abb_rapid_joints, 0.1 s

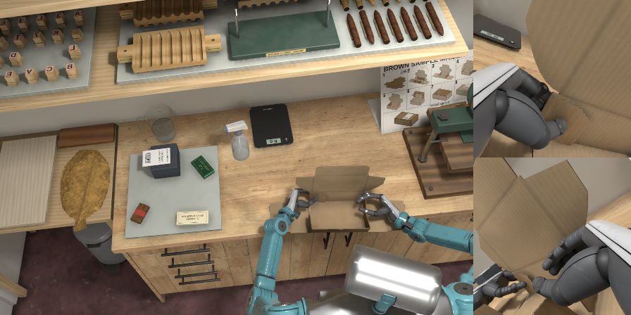R joints 56 49 -96 89 62 33 80, 498 -109 75, 8 99 -11, 99 -6 14, 15, tips 21 35 123, 21 65 125, 7 66 125. L joints 25 13 -22 80 64 -32 29, 575 49 40, 15 -92 -37, -99 -16 0, 1, tips 16 -39 122, 23 -54 124, 4 -56 124. Torso joints 378. Base. Camera -240 290 1676, 54 2 -84, -8 -99 -8
T_ROB_R: MoveAbsJ [56.2,49.4,-95.5,88.6,62.4,33.5,79.9], vmax, fine, tool0;
T_ROB_R: g_MoveTo 15.5;
T_ROB_R: Set_thumb [21.4,35.0,122.7];
T_ROB_R: Set_index [20.8,64.8,125.1];
T_ROB_R: Set_middle [7.4,66.2,124.9];
T_ROB_L: MoveAbsJ [25.0,12.9,-22.0,80.4,63.5,-32.2,29.4], vmax, fine, tool0;
T_ROB_L: g_MoveTo 1.5;
T_ROB_L: Set_thumb [16.2,-38.6,121.7];
T_ROB_L: Set_index [23.2,-53.8,124.2];
T_ROB_L: Set_middle [4.0,-56.5,123.6];
Set_torso [378.2];
Set_base [0.0,0.0,0.0];

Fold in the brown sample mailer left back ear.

T_ROB_R: MoveAbsJ [55.7,48.7,-97.1,86.7,61.8,33.9,82.5], vmax, fine, tool0;
T_ROB_R: g_MoveTo 21.9;
T_ROB_R: Set_thumb [15.5,28.2,123.9];
T_ROB_R: Set_index [20.8,64.7,125.1];
T_ROB_R: Set_middle [3.8,64.7,124.7];
T_ROB_L: MoveAbsJ [24.7,12.3,-21.9,80.7,61.5,-31.8,30.9], vmax, fine, tool0;
T_ROB_L: g_MoveTo 0.0;
T_ROB_L: Set_thumb [16.5,-54.5,115.9];
T_ROB_L: Set_index [20.2,-39.1,117.3];
T_ROB_L: Set_middle [4.3,-52.4,121.8];
Set_torso [377.4];
